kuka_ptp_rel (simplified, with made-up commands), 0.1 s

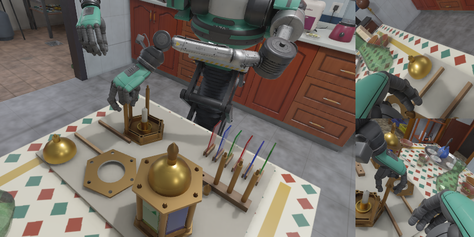R joints 41 100 -33 116 118 -46 -10, 453 -312 245, -2 27 -96, 89 44 10, 30, tips 15 24 124, 21 69 126, 4 69 125, -12 70 122, -28 72 109. L joints 80 5 -79 77 45 -64 44, 560 -154 138, 2 -4 -100, -86 51 -4, 33, tips 15 -23 124, 24 -71 126, 6 -70 125, -10 -40 63, -22 -39 57. Torso joints 228. Base. Camera 1015 194 515, -75 -28 -60, -41 91 10

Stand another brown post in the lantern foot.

R: GRIP(29.7)
L: PTP_REL {A1 0.38, A2 0.07, A3 0.34, A4 0.34, A5 0.32, A6 -0.57, A7 -0.07}
L: GRIP(33.2)
L: SET_ring({ring_x 0.1, ring_y 0.1, ring_z 1.5})
